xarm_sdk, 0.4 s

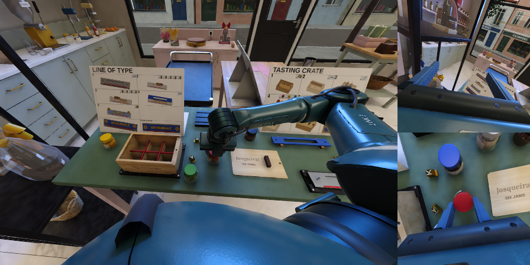R 372 -182 60, 26 -11 -96, -36 -93 1, 43. L 300 381 494, 99 10 -7, 11 -99 8, 110. Base. Head -19 46. Camera 106 -26 476, 66 -23 -72, -32 -95 0
right.set_servo_cartesian([372.3, -181.9, 59.8, 179.5, -16.7, -21.2])
right.set_gripper_position(330)
left.set_servo_cartesian([300.2, 380.6, 493.6, 130.6, -83.8, 55.3])
left.set_gripper_position(850)
base.move(0.0, 0.0, 0.0)
head.move(-18.9, 45.8)

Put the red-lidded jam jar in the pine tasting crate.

right.set_servo_cartesian([372.9, -181.3, 98.8, 179.4, -16.7, -21.2])
right.set_gripper_position(253)
